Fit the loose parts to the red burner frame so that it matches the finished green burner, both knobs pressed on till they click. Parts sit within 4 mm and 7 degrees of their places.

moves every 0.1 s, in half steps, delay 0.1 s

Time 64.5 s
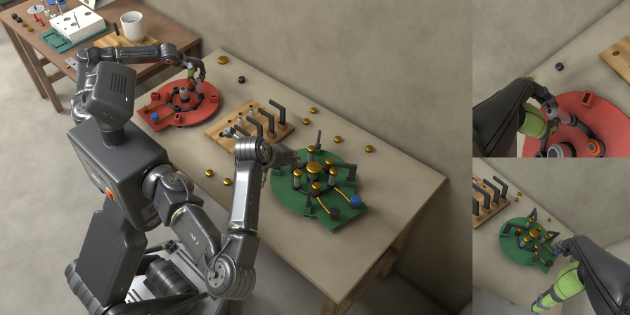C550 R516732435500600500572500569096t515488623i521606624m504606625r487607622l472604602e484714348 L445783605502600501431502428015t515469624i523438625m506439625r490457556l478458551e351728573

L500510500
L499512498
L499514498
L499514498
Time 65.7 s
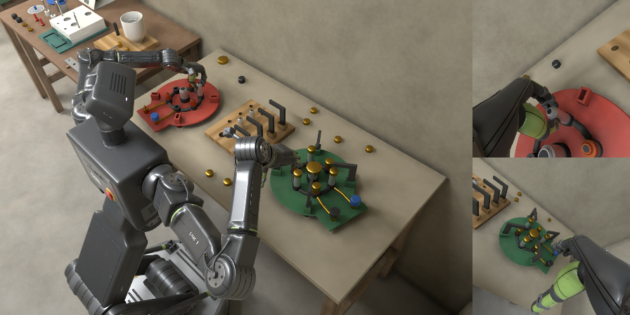C550 R516732435500600500572500569096t515488623i521606624m504606625r487607622l472604602e484714348 L445790605502600501431502428015t514469624i523439625m506440625r490457556l478458551e352730573

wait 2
L499506498t502483495i499508497m499508496
L500504500t500495499i500502499m500503499
L500502500t500501500i500499500m500499500
Lt500503500i500497500m500497500
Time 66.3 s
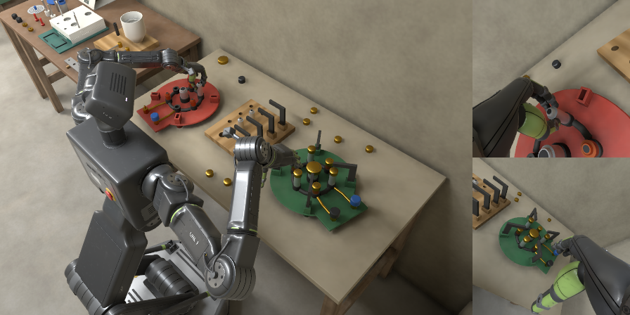C550 R516732435500600500572500569096t515488623i521606624m504606625r487607622l472604602e484714348 L445790605502600501431502428016t514470624i524438625m506439625r490457556l478458551e352730573

Lt500505500i500495500m500494500
Lt501506500i500493500m500492500r500501502l500500503
Lt501503500i500495500m500494500r500502506l500501503
Lm500498500r500501504l501502506
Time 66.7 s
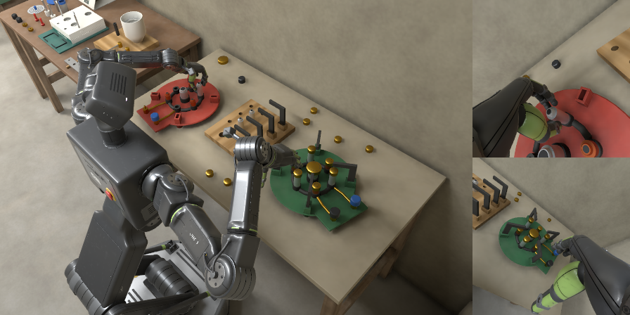C550 R516732435500600500572500569096t515488623i521606624m504606625r487607622l472604602e484714348 L445790605502600501431502428029t514476624i524432625m506432625r490457557l478458552e352730573

L497498500r500502506l501501503
L497476500r500501505l500500503
L500450500i500499500r500501505l500501503
L508438494500502500500t501495500i500501500m500502500r500500502e502472499
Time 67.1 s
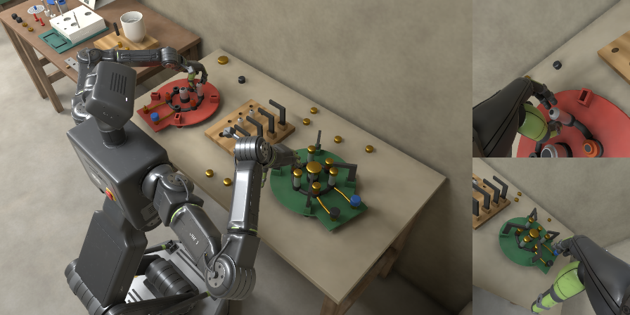C550 R516732435500600500572500569096t515488623i521606624m504606625r487607622l472604602e484714348 L445786605502600501431502428030t515476624i524431625m506431625r490460564l478460557e351730573

L521440485500506500500t500501500i500499500m500499500r500500501
L551452464500514500500t501496500i500502500m500502500r500500499
L578468445498520501500t500502500i500501500m500499500r500500501
L599486432500526503500r500500501
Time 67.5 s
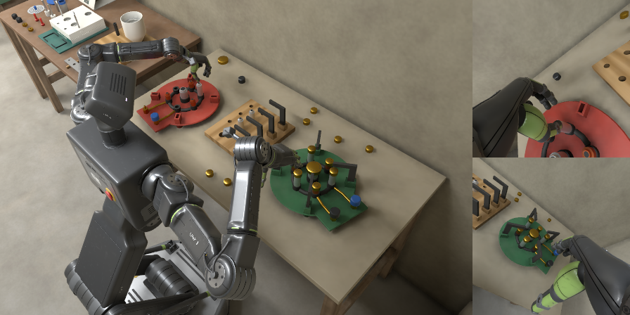C550 R515732435500600500572500569096t515488623i521606624m504606625r487607622l472604602e484714348 L452774600503600501426502433027t515473624i524431625m506432625r490460566l478461559e355725573

L606500428501528502500m500499500e588492506
L607510427500528500500e592496501
L606514428500528500500r500500499e597500495
L604522429500528500500e595506489
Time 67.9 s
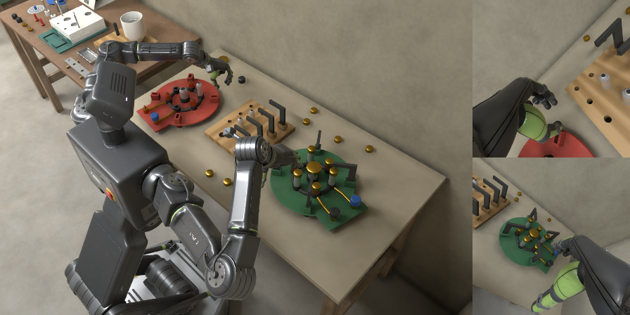C550 R516732435500600500572500569096t515488623i521606624m504606625r487607622l472604602e484714348 L475774584501600500414501450029t515476624i524432625m506431625r490460567l478461559e373724574

L602526430500528500500
L590534436500524500500
L573540448500520500500
L547542466500514500500
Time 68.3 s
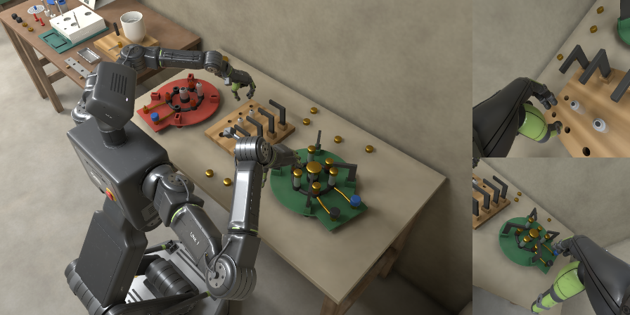C550 R516732435500600500572500569096t515488623i521606624m504606625r487607622l472604602e484714348 L495780569500600500406500467029t515476624i524432625m506431625r490460566l478461559e394726571

L526536482500508500500
L510524493
hold
hold
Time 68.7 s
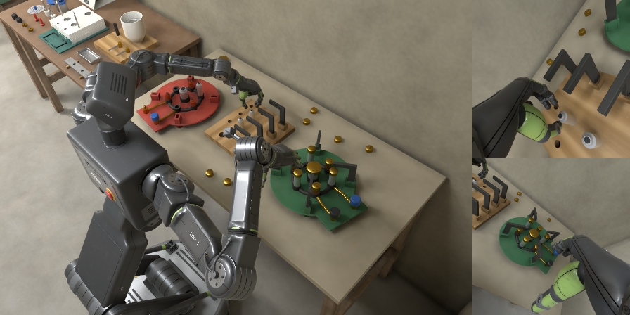C550 R516732435500600500572500569096t515488623i521606624m504606625r487607622l472604602e484714348 L501786565499600500404499472029t515476624i524432625m506431625r490460566l478461559e402731568

hold
hold
hold
L496500501
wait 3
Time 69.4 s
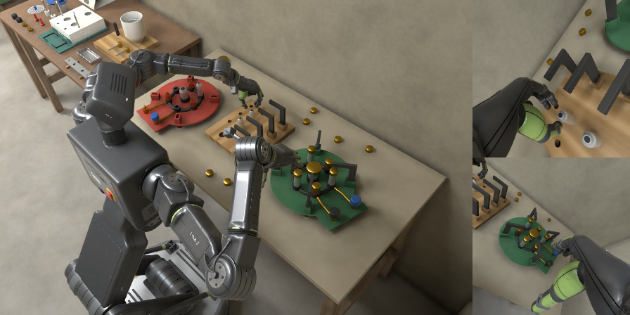C550 R516732435500600500572500569096t515488623i521606624m504606625r487607622l472604602e484714348 L500786565500600500404500472029t515476624i524432625m506431625r490460566l478461559e401731568

L498516501
L498532501
L499542498e503512498
L499540498t500496500i500504500m500505500
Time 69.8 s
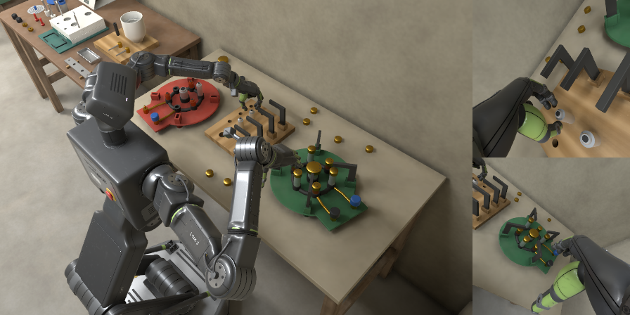C550 R516732435500600500572500569096t515488623i521606624m504606625r487607622l472604602e484714348 L500790565500600500404500472029t515476624i524432625m506431625r490460566l478461559e401732568

L497534500
L497524500i500504500m500505500
Lt500497500i500504500m500505500
L500504500t500497500i500499500m500505500
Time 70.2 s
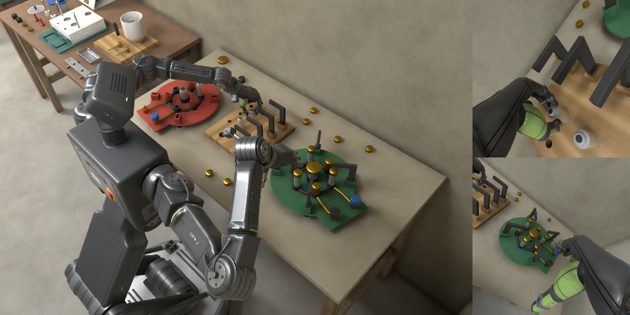C550 R516732435500600500572500569096t515488623i521606624m504606625r487607622l472604602e484714348 L500796565500600500404500472021t515472624i524435625m506436625r490460566l478461559e402735567

Lm500505500
Lt500496499i499503499m500502499
L497502500t501487496i499508498m500506496r500500498l501499498
Lr500500497
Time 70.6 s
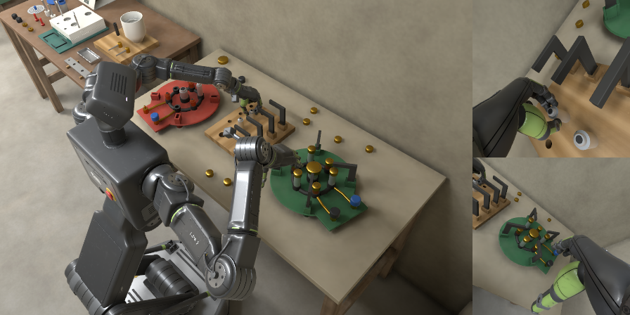C550 R516732435500600500572500569096t515488623i521606624m504606625r487607622l472604602e484714348 L501796565500600500404500472018t515470624i524436625m506439626r490460566l478461559e402735567

Lt502484495i499508498m500507497r500500497l501499497
Lr500500497
Li499509498m499507497r500500497l500500498
Lr500500497l500500498
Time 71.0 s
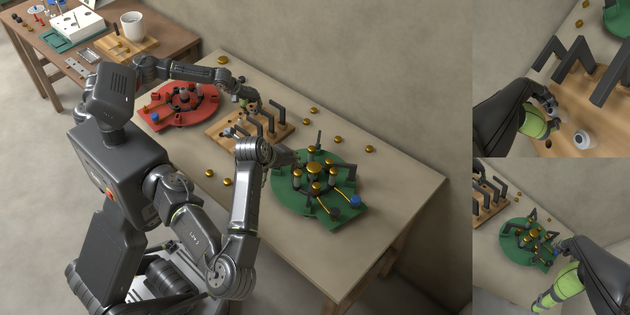C550 R516732435500600500572500569096t515488623i521606624m504606625r487607622l472604602e484714348 L501796565500600500404500472016t515469624i524437625m507439625r490460562l479460556e402735567

hold
L497500500t501484495i498509497r500499497l500499498
L497488500
L497470500
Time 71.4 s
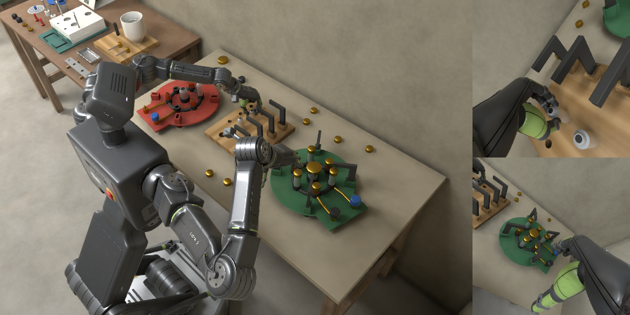C550 R516732435500600500572500569096t515488623i521606624m504606625r487607622l472604602e484714348 L500796565500600500404500472015t515469624i524437625m506440624r490459559l478459553e402735567

L500452500t502482494i498510497m500507497r500499498l500499498
L494444502t502481494
L469438508502502499500t502479492i498512496m500509496
L437434515500504500500t502478492i498513496r499499499e433462523
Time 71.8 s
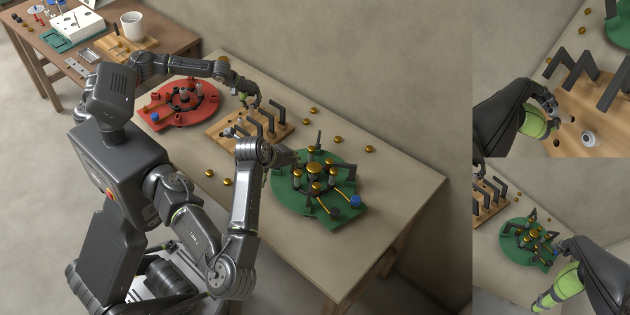C550 R516732435500600500572500569096t515488623i521606624m504606625r487607622l472604602e484714348 L499786565500600500404500473015t515469624i524437625m506440624r490458557l478458551e401731568

L406438523499506498500e402464528
L385448528499506498500e385476525
L374460530500508500500e377486516
L373466531500508500500e374490506
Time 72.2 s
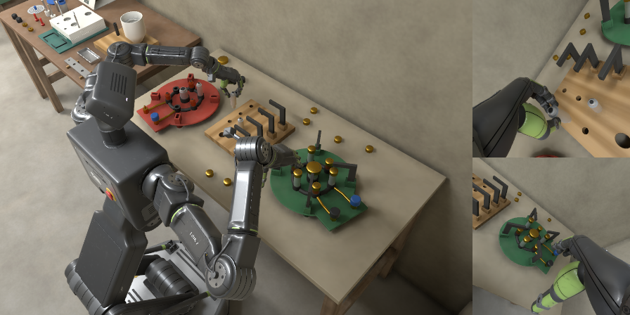C550 R516732435500600500572500569096t515488623i521606624m504606625r487607622l472604602e484714348 L479774571501600500403501476014t515468624i524437625m506440624r490458556l478458551e382725573

L372472530497508500500e369496495
L372472530497508500500
L372476530498508501500
L373482531500508500500
